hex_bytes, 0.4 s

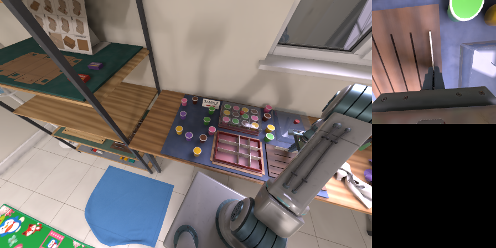R 617 677 311, 1 100 0, 27 0 96, 1. Base. Camera 724, 0 81 59, 100 0 0

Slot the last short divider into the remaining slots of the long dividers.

7FD8016F3800800800FF3800800800
